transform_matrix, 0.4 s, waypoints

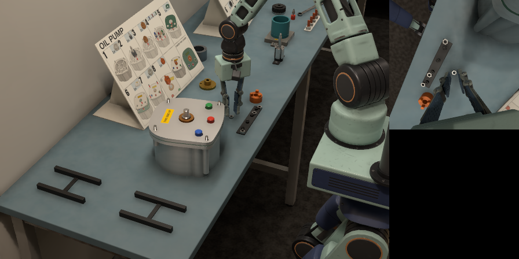R 437 -197 37, 0 0 -100, 72 70 0, 22. Base. Camera -125 1283 1101, 34 -73 -59, -91 -42 -1
matrix: -0.696 0.718 -0.005 0.437 0.718 0.696 -0.001 -0.197 0.003 -0.004 -1.000 0.037; gripper: 0.022
base: 0.000 0.000 0.000

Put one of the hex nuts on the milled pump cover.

matrix: -0.701 0.713 -0.004 0.437 0.713 0.701 -0.002 -0.197 0.002 -0.004 -1.000 0.023; gripper: 0.007
